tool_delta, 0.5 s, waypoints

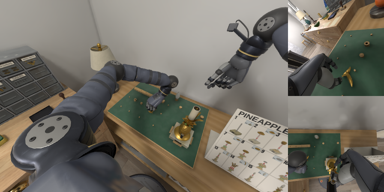R 277 270 337, -68 72 -14, 68 69 26, 11, tips 15 28 124, 15 65 125, 7 44 74, -10 41 66, -21 39 59. L 55 542 424, 0 100 0, 90 0 44, 17, tips 15 -25 125, 15 -70 126, 6 -43 74, -10 -40 66, -22 -39 59. Base. Camera 612, 0 71 70, 100 0 0

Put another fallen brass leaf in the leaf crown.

R500500500500500500501t500500500i500500500m500500500r500500499l500500499 L500500500500500500555t500537498i500464498m500500499r500500500l500500499
